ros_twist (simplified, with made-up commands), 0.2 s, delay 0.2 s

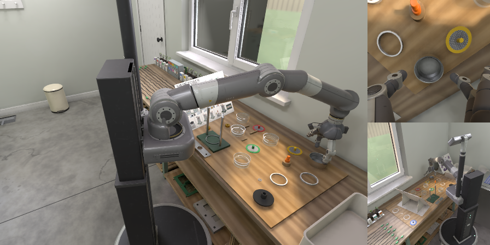R 812 -5 89, -1 0 -100, 35 94 -1, 104, tips 0 -65 176, 30 123 158, 0 62 178, -30 123 158. Base. Camera 26 -730 780, 12 84 -53, 99 -14 0

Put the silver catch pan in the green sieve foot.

twist: {linear: {x: 0.010, y: 0.008, z: -0.086}, angular: {x: 0.00, y: 0.00, z: 0.00}}
gripper: {position: 0.104}
thumb: {thumb_x: 0.000, thumb_y: 0.000, thumb_z: 0.000}
index: {index_x: 0.000, index_y: 0.000, index_z: 0.000}
middle: {middle_x: 0.000, middle_y: 0.000, middle_z: 0.000}
ring: {ring_x: 0.000, ring_y: 0.000, ring_z: 0.000}
cmd_vel: {linear: {x: 0.000, y: 0.000}, angular: {z: 0.00}}
